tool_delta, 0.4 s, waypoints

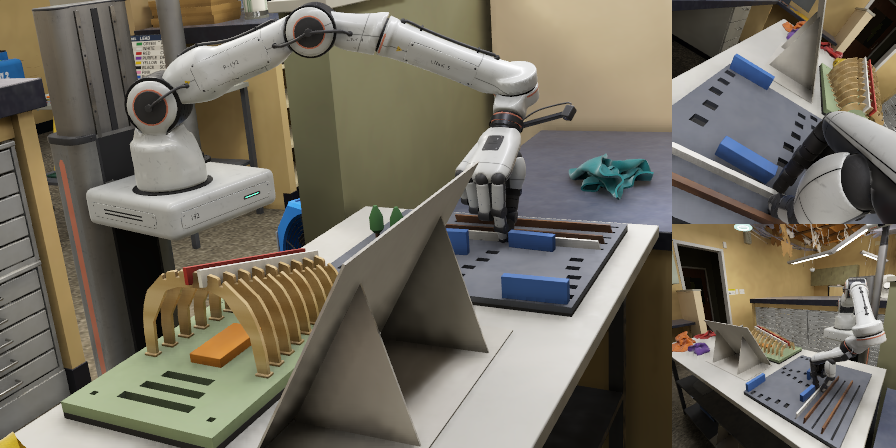R 267 537 1531, 2 100 -7, -59 -5 -81, 0, tips 21 55 176, 23 77 178, 9 62 94, -14 58 83, -30 58 76. Base. Camera 575, -3 31 95, 100 10 0

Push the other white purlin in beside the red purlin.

R500502499500500500501t501510497i502489496m500501496r500502497l500501498 B500500500
